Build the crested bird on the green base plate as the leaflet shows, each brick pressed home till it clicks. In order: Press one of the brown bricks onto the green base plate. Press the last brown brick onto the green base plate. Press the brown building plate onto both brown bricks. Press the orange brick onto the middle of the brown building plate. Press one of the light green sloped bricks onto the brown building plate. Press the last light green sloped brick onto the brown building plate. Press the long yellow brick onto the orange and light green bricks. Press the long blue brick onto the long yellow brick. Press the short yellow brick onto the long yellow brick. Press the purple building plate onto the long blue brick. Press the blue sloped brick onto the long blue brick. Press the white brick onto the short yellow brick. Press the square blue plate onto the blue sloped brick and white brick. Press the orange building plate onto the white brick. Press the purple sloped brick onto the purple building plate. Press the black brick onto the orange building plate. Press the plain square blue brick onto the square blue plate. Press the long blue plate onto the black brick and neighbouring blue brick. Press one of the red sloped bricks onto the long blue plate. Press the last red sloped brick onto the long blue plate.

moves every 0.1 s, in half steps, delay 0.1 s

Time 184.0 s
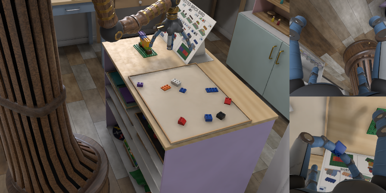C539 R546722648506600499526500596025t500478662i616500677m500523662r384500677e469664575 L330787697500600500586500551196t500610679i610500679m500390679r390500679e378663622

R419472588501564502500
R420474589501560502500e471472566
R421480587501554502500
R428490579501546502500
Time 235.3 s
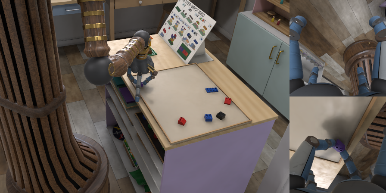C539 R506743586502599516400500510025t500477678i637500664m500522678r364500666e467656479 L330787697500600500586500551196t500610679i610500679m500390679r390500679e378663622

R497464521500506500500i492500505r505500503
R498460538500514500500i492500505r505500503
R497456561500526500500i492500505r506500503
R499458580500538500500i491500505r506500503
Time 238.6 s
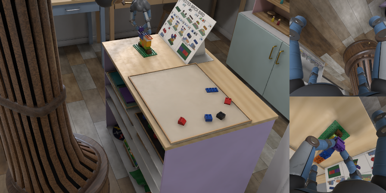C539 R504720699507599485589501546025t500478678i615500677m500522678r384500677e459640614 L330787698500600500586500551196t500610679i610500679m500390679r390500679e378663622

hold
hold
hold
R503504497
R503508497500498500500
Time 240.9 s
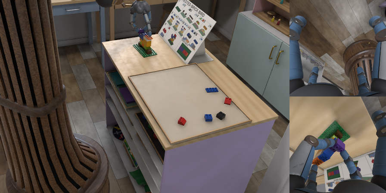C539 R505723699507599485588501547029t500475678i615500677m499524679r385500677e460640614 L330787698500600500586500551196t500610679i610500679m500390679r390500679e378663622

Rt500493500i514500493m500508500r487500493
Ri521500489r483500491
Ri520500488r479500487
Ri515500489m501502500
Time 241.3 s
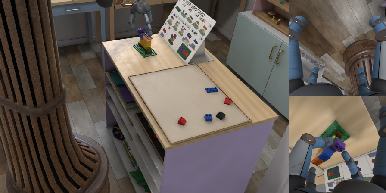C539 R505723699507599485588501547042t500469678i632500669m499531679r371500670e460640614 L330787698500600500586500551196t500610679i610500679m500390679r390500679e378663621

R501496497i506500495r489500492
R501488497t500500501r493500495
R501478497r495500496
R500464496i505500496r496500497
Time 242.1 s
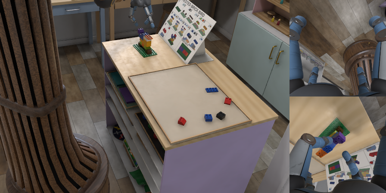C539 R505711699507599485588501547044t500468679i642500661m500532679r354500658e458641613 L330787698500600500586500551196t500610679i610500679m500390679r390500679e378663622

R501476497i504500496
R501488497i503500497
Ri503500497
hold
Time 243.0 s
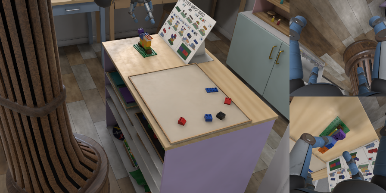C539 R505706699507599485588501547056t500462682i643500661m500538681r354500658e458640614 L330787698500600500586500551196t500610679i610500679m500390679r390500679e378663621

Rt500443498m500564496
Rt500456493i503500497m500545493
Rt500477494i505500496
Rt500489496
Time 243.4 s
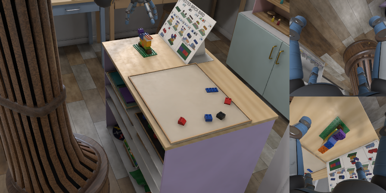C539 R505706699507599485588501547193t500394680i643500660m500607680r354500658e458640614 L330787698500600500586500551196t500610679i610500679m500390679r390500679e378663621

Ri503500497
hold
hold
R507500486t500513501m500495500
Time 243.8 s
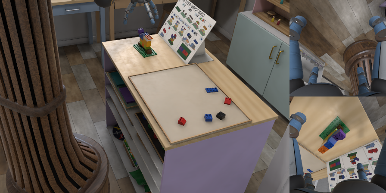C539 R505706699507599485588501547195t500390678i646500657m500609679r354500658e458640614 L330787698500600500586500551196t500610679i610500679m500390679r390500679e378663621

R513502474t500514501m500489500
R522504461500502500500t500512500m500489499
R531504448500504500500t500506499m500490499
R540506429500508500500t500504500m500489500
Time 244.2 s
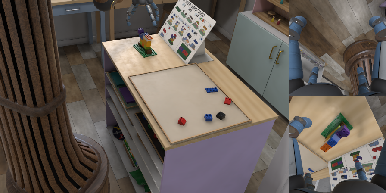C539 R509707691507599485589501545171t500405679i646500657m500596679r354500658e458645608 L330787698500600500586500551196t500610679i610500679m500390679r390500679e378663621

R549508414501510502500t500504500m500488500
R558510401503514501500t500506500m500488500
R563512392503520501500t500507500m500488500e508538446
R564514389501522502500t500508500m500488500
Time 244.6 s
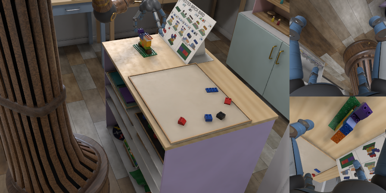C539 R520709673505599486593501537153t500411679i646500657m500584679r354500658e460653598 L330787698500600500586500551196t500610679i610500679m500390679r390500679e378663622

R566514389500524500500t500508500m500488500
R565512387502526499500t500508500m500488500
R565512387503526501500t500508500m500488500
R565512387503528501500t500508500m500488500
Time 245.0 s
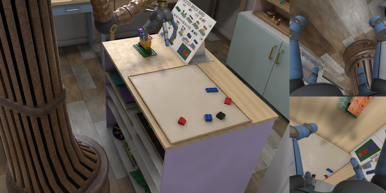C539 R534712649502599488598500519128t500421679i646500657m500569679r354500658e462661585 L330787698500600500586500551196t500610679i610500679m500390679r390500679e378663622

R566512389502530499500t500508500m500488500
R564514389502530499500t500509500m500488500
R563514388503530501500t500511500m500488500
R563512388502530499500t500512500m500488499
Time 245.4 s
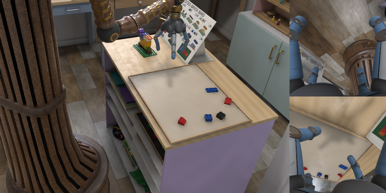C539 R551716621498600491600501493099t500434679i646500657m500553679r354500658e466666571 L330787697500600500586500551196t500610679i610500679m500390679r390500679e378663622

R563512388504530498500t500512500m500488494
R564512389504530498500t500512500m500488490
R564510389503530497500t500512500m500489487e520500491
R564510389503530497500t500512495m500490490e523496498
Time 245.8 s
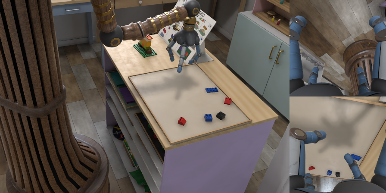C539 R563718600497600494596501473072t500447679i646500657m500539671r354500658e470667566 L330787697500600500586500551196t500610679i610500679m500390679r390500679e378663622

R563512388503530497500t500512490m500496494
R563512388503530497500t500511488m500496498
R562512390501528497500t500511489m500498499
R564510389501526497500t500508498i498500502m500492496r502500502
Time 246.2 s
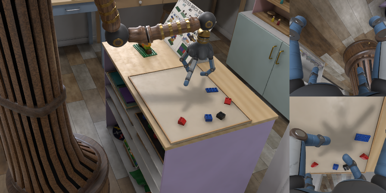C539 R578721575497600497587501451049t500463668i646500657m500532663r354500658e476666566 L330787697500600500586500551196t500610679i610500679m500390679r390500679e378663622

R564510389502524495500t500497503i500500501m500499500r499500500
R564512389500524496500t500498499
R561512393500522496500t500501496
R556510402500518496500t500505495
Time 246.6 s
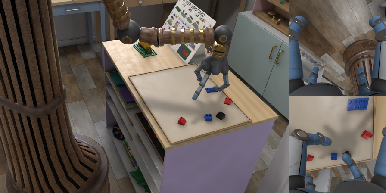C539 R592724551498600500577501436045t500465666i645500658m500530663r355500658e489662567 L330787697500600500586500551196t500610679i610500679m500390679r390500679e378663622

R549512414498514496500t500505497i499500501m500492495r501500501
R541512431498510496500t500500499i501500499m500501500r499500499
R530512446498506496500t500499499i501500499m500498498r500500499
R521512464498504496500t500499500m500505502r499500499
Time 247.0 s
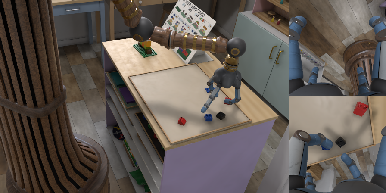C539 R602728533499600500569501428038t500469662i644500659m500527661r355500659e503657564 L330787697500600500586500551196t500610679i610500679m500390679r390500679e378663622

R514512478t500501501i502500498r497500497
R505510487t500501501
R500506496i503500497m500501501
hold
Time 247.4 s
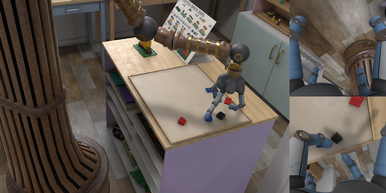C539 R605731528500600500569500427042t500469663i644500660m500531662r357500660e507655562 L330787697500600500586500551196t500610679i610500679m500390679r390500679e378663622

hold
hold
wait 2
R496498502
hold
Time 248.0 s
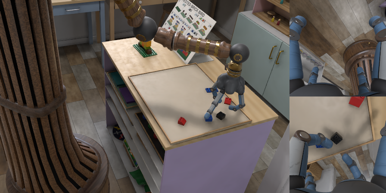C539 R605731528500600500569500427042t500469663i644500660m500531663r357500660e507655562 L330787697500600500586500551196t500610679i610500679m500390679r390500679e378663622

R496496500
hold
hold
R496514500
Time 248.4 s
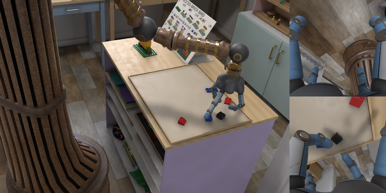C539 R605731529500600500569500427042t500469663i644500660m500531663r357500660e506655562 L330787697500600500586500551196t500610679i610500679m500390679r390500679e378663622

R496530500
R493546499
R493554499
R495550498
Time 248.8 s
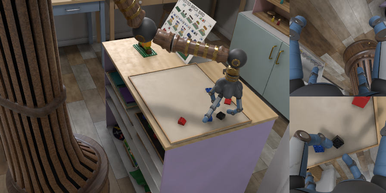C539 R604739529500600500569500427042t500469663i644500660m500531663r356500660e506656561 L330787697500600500586500551196t500610679i610500679m500390679r390500679e378663622

R496538502i502500498r498500498
R498522501t500503499m500496498
R497510499t500501500m500498500
R497504499t500503499i502500498m500495498r498500498
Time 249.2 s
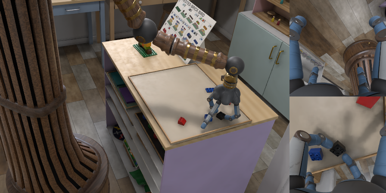C539 R604747529500600500569500427039t500471663i643500661m500529662r357500661e507656559 L330787697500600500586500551196t500610679i610500679m500390679r390500679e378663622

Rt500500501i505500496m500500501r495500496
hold
Ri503500497r496500497
Rt500503500m500498501r499500499
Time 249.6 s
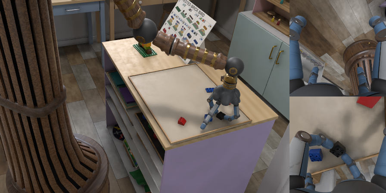C539 R604748529500600500569500427037t500471663i646500658m500528663r354500658e507656559 L330787697500600500586500551196t500610679i610500679m500390679r390500679e378663622

R497496499t500509499m500492500
R497494499500502500500t500504499m500497499
Rt500505497i497500502m500492495r501500500
Rt500509493i492500506m500484489r503500503
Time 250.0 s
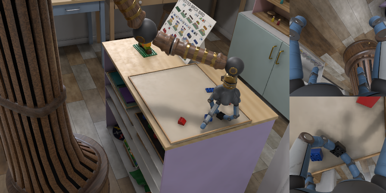C539 R604747529500600500568500427028t500477663i645500658m500524662r357500660e507656559 L330787697500600500586500551196t500610679i610500679m500390679r390500679e378663622

Rt500515489i492500506m500477483r506500505
Ri492500506r507500505
R497494499t500515490i492500506m500478484r508500506e506496508
R498486501i492500505r508500506
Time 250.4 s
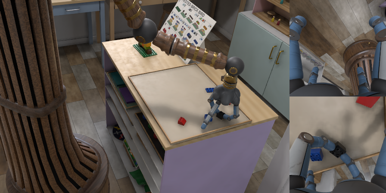C539 R604747529500600500568500427025t500478661i636500665m500523661r364500666e507656559 L330787697500600500586500551196t500610679i610500679m500390679r390500679e378663622

R497478503i492500505r508500505
R493472508i492500505r506500504
R483464521i493500504r503500501
R473460537i493500504r504500502
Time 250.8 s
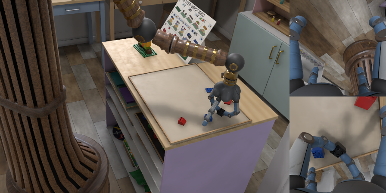C539 R603741531500600500568500427025t500478662i625500672m500523662r373500672e504657562 L330787697500600500586500551196t500610679i610500679m500390679r390500679e378663622

R465462558500502500500i493500504r504500502
R455466575i494500503r506500503
R444470589501504502500i494500503r505500503
R438476599501506502500
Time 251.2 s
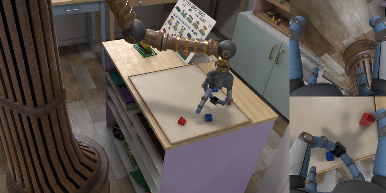C539 R595735544501600499567499426025t500478662i619500675m500523662r378500674e494660565 L330787697500600500586500551196t500610679i610500679m500390679r390500679e378663622

R436480604501506502500r504500502
R435482607501504502500r501500500
R434484605503504501500
R436484604503506503500r501500500
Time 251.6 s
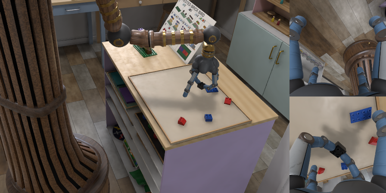C539 R580730570501600499564498423025t500478662i616500677m500523662r381500676e475666564 L330787697500600500586500551196t500610679i610500679m500390679r390500679e378663622

R436484604502508504500r503500501e460504509
R435484607501506502500
R435484607501506502500
R436482604502508504500
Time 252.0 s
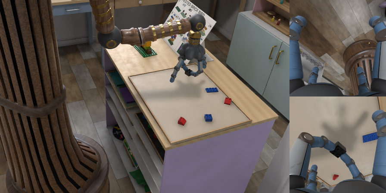C539 R567727591501600499560499420025t500478662i616500677m500523662r384500677e468668564 L330787697500600500586500551196t500610679i610500679m500390679r390500679e378663622

R436482606502508504500
R438484605501506502500
R436484604501506502500
R435482602503506501500
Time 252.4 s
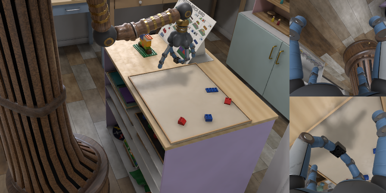C539 R552723617500600499554499416025t500478662i616500677m500523662r384500677e461667569 L330787697500600500586500551196t500610679i610500679m500390679r390500679e378663622

R437482603502506499500e474486549
R437482603500506500500
R437482603501506502500
R437484603501506502500
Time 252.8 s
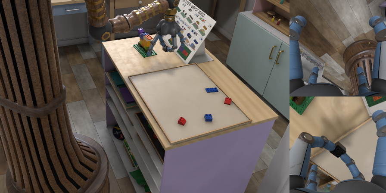C539 R539720638500600499551499414025t500478662i616500677m500523662r384500677e456665576 L330787697500600500586500551196t500610679i610500679m500390679r390500679e378663622

R437484603501504502500
R438484601500504500500
R444486589502504499500
R451490580502502499500
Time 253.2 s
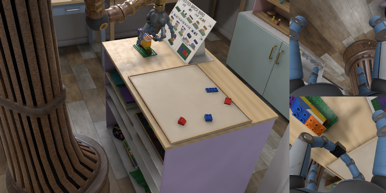C539 R526717661499600499547499412025t500478662i616500677m500523662r384500677e451659589 L330787698500600500586500551196t500610679i610500679m500390679r390500679e378663622

R461496564502502499500
R469498552
R476504535
R484508523
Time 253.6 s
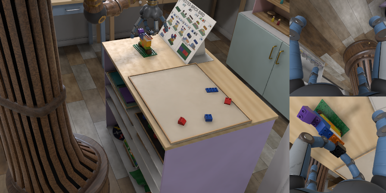C539 R517716675500600499546499411025t500478662i616500677m500523662r384500677e448654597 L330787698500600500586500551196t500610679i610500679m500390679r390500679e378663621

R493508510
R499506503
R501504497
hold
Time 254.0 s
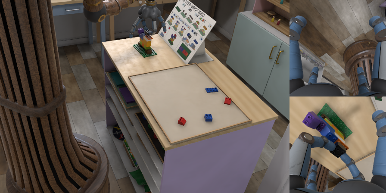C539 R516718678500600500546500411025t500478662i616500677m500523662r384500677e448653599 L330787698500600500586500551196t500610679i610500679m500390679r390500679e378663621

hold
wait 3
R502498495
hold
R503500497
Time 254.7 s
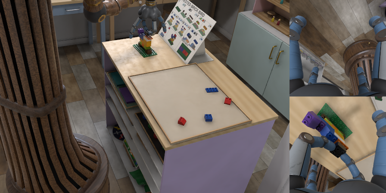C539 R516718677500600500546500411025t500478662i616500677m500523662r384500677e448653598 L330787698500600500586500551196t500610679i610500679m500390679r390500679e378663621

hold
hold
R497502499500502500500
R497506499
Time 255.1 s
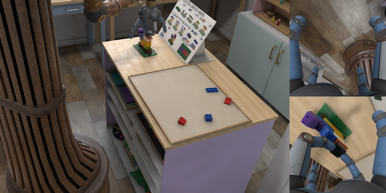C539 R516718677500600500546500411025t500478662i616500677m500523662r384500677e448653598 L330787698500600500586500551196t500610679i610500679m500390679r390500679e378663621

R499508498
R501506497
R501506497
R499506498
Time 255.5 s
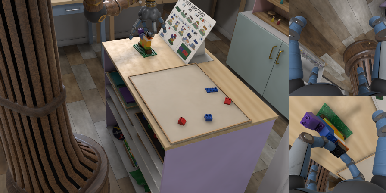C539 R516720677500600500545500411025t500478662i616500677m500523662r384500677e448653598 L330787698500600500586500551196t500610679i610500679m500390679r390500679e378663621

R499508498
R499512498
R501514497
R501516497
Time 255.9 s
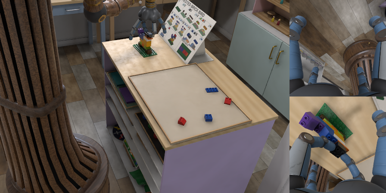C539 R516721677500600500545500411025t500478661i616500677m500523662r384500677e448653598 L330787697500600500586500551196t500610679i610500679m500390679r390500679e378663622

hold
hold
hold
R498508496t500511493m500482490
R498502496t500504498m500493497
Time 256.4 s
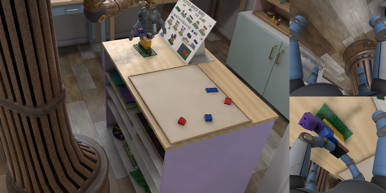C539 R516722677500600500545500411025t500479661i616500677m500524661r384500677e449653598 L330787697500600500586500551196t500610679i610500679m500390679r390500679e378663622

R501498497t500499500m500500501
R501496497t500498500m500501500
Rt500498500m500502500
R498498496t500498499m500502499
